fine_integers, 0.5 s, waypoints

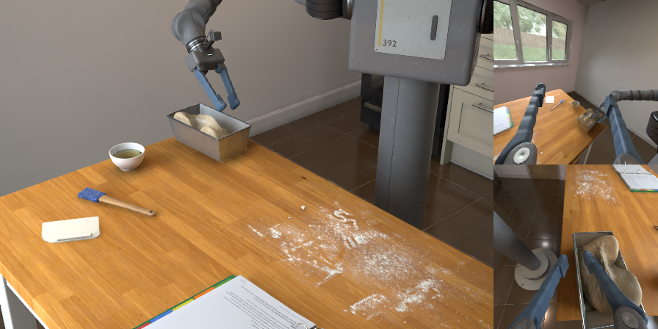R 260 -439 105, 41 63 -66, 90 -40 18, 33. L 355 -53 500, 33 -94 -7, -94 -33 -4, 124. Camera 1916 288 899, -81 -33 -48, -37 93 -1
26027,-43896,10456,-21331,-15037,-11046,3270,35476,-5307,50044,15035,-11022,14376,12400

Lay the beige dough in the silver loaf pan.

26319,-44034,6840,-21417,-14962,-11080,2670,35476,-5317,50047,15035,-11024,14376,12400
